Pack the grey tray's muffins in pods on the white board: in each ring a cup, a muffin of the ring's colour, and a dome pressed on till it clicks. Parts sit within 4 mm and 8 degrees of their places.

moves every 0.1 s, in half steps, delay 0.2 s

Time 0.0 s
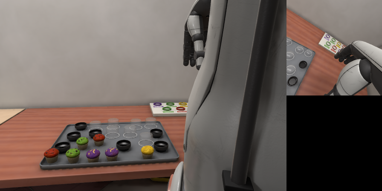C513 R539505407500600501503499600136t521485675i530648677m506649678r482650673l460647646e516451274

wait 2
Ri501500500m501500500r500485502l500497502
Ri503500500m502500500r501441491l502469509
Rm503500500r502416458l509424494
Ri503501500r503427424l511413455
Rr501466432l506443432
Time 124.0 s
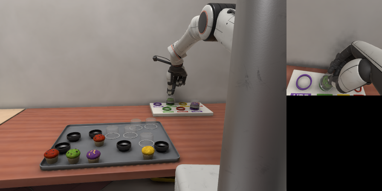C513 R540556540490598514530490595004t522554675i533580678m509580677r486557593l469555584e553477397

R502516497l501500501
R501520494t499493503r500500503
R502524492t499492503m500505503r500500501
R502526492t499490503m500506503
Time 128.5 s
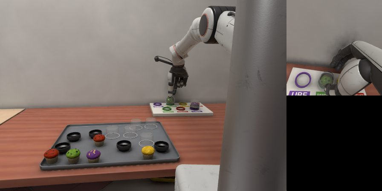C513 R541559539489599511531493595053t521529677i534603678m509603678r486557594l470555584e554479398

R501514498
R501508498
hold
Rt500502499
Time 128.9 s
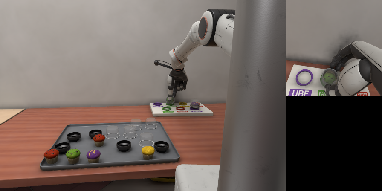C513 R541563539489599510531494595054t521528677i534603678m509603678r486557594l470555584e554481399

Rt500503499
Rt500502500i500496500
Rt500500501
Rt500500501i500496500
Rt501504499i500501500m500498499r500500499
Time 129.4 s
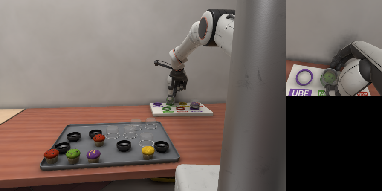C513 R541563539489599510531493595054t521527677i534601678m509604678r486557594l470555584e554481399

Rt501506499r500500496l500501497
Rt501506499i500499500m500497500l501500496
Rr500500496l501501496
Rr500501496l500501497
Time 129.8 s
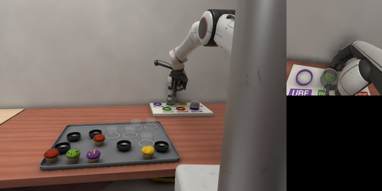C513 R541563539489599510531493595053t522528677i534602678m509602677r486557591l470556582e554481399

hold
Rt500505499r499501497l500500498
Rr499501498
hold
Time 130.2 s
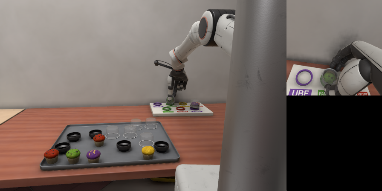C513 R541563539489599511531493595052t522528677i534601678m509602678r486558587l470557578e554481399

Rm500498499
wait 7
Rt499505500
hold
hold
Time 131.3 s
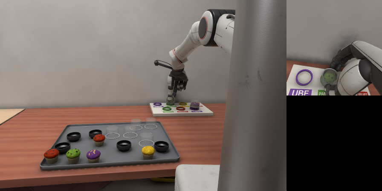C513 R541563539489599511531493595052t521528676i534601678m509602678r486558586l469557578e554481399

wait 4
Rt500505500
hold
Rt501505499
hold
hold
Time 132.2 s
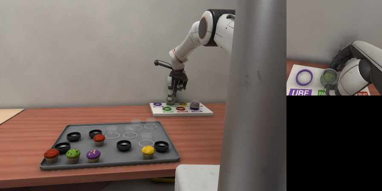C513 R541563539489599510531493595051t521528677i534600678m509602678r486558586l469557578e554481399

hold
Rt500505500
hold
hold
Rt500505499
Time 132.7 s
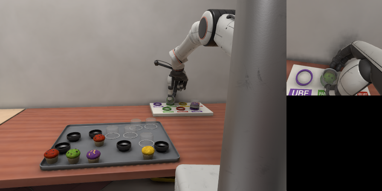C513 R541563539489599510531493595052t521528677i534600678m509602677r486558586l469557578e554481399

hold
hold
hold
hold
hold
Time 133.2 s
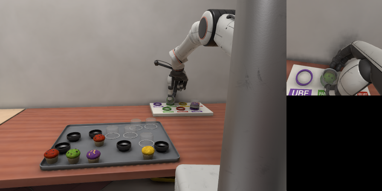C513 R541563539489599510531493595051t521528677i534600678m509602677r486558586l469557578e554481399

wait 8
R501496498
R501490498
R501488498
Rt500504500
Rm500498500
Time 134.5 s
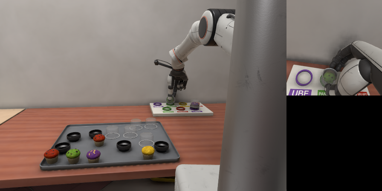C513 R541562539489599510531493595050t521530676i534600678m509602678r486558586l469557578e554480398

hold
Ri500498500m500497500
Rt500504499
hold
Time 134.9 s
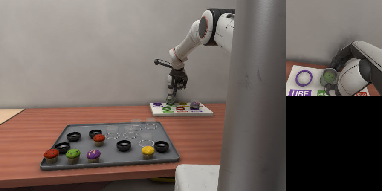C513 R541562539489599511531493595050t521530677i534600678m509602678r486558586l469557578e554480398

Rm500497499
hold
hold
hold
hold
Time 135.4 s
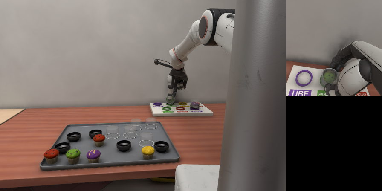C513 R541562539489599511531493595049t521530676i534600678m509601678r486558586l469557578e554480398

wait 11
Rt501504500
hold
Rm500497499
hold
Rt500505499
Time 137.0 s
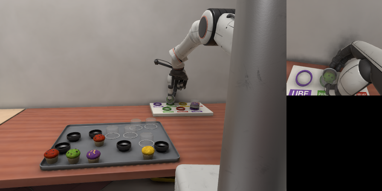C513 R541562539489599511531493595049t522530677i534600678m509601678r486558586l469557578e554480398

hold
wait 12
R502494497
R502492497
R502490497499500502500t500504500
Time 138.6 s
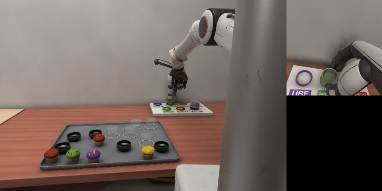C513 R541562539489599510531493595049t522530677i534600678m509601678r486558586l469557578e554480398

R500490496497502501500
R500492493496504502500
R496496488493504503500
R497498482490506505500
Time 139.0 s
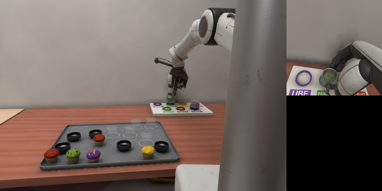C513 R541560538487599508532496595049t522530677i534600678m509601678r486558586l469557578e554480398

R495496478486510508500
R496498476485512510500
R493498473483512509500
R494498468482512510500
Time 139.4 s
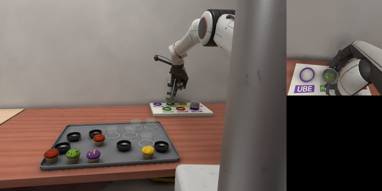C513 R539560534483598501538506592049t522530677i534600678m509601678r486558586l469557578e554481399

R495496466481514512500
R496498465480514514500
R493498465479514515500
R493500465479514515500
